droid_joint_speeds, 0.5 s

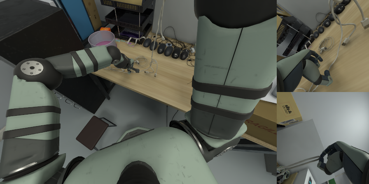R joints 157 -15 -55 18 -48 -87 56, 472 -255 1387, 16 -61 -77, 65 -52 55, 0, tips 13 33 91, 16 44 92, 5 38 53, -9 36 47. L joints 108 -1 71 80 48 10 -39, 543 -121 798, 4 -2 -100, -84 55 -4, 21, tips 14 -16 90, 14 -62 91, 5 -37 63, -8 -34 56. Torso joints 568. Camera 115 -22 1282, 45 -16 -88, -33 -94 0

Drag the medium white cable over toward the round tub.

[0.00, 0.00, 0.00, 0.00, 0.00, 0.00, 0.00, 1.00, 0.000, 0.000, 0.000, 0.000, 0.000, 0.000, 0.000, 0.000, 0.000, 0.000, 0.000, 0.000, -0.07, -0.08, -0.04, -0.11, 0.00, 0.03, 0.04, 0.80, 0.000, -0.010, 0.000, 0.001, 0.009, 0.001, 0.000, 0.000, 0.000, 0.000, 0.000, 0.000, 0.000]
